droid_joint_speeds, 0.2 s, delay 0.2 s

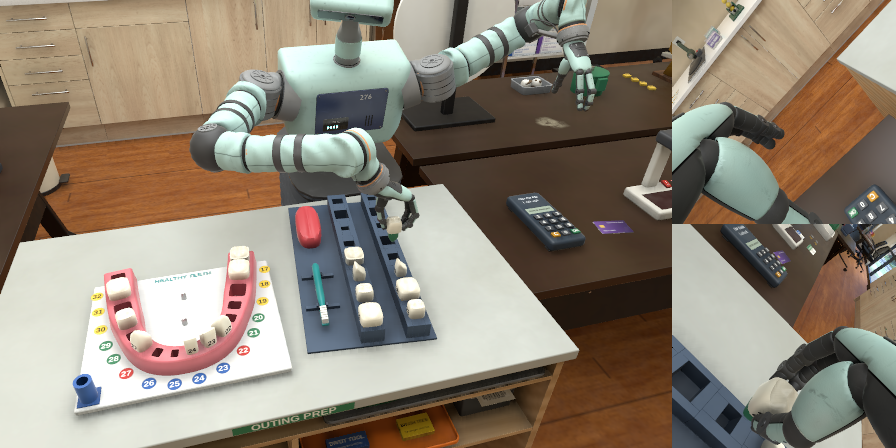R joints 96 50 -63 91 -95 76 132, 545 -26 119, 0 0 -100, 8 100 0, 24, tips 13 20 104, 18 56 105, 3 56 105. L joints 98 124 -53 116 136 -91 51, 417 415 293, 0 0 -100, -100 0 0, 81, tips 13 10 103, 18 -89 104, 3 -90 105. Torso joints 148. Base. Camera 1347 -363 733, -79 21 -58, 26 97 0

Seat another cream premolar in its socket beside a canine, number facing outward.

[0.07, 0.10, -0.11, -0.24, 0.40, 0.85, -1.85, 0.89, 0.000, 0.000, 0.000, 0.000, 0.000, 0.000, 0.000, 0.000, 0.000, 0.00, 0.00, 0.00, 0.00, 0.00, 0.00, 0.00, 0.00, 0.000, 0.000, 0.000, 0.000, 0.000, 0.000, 0.000, 0.000, 0.000, 0.000, 0.000, 0.000, 0.00]
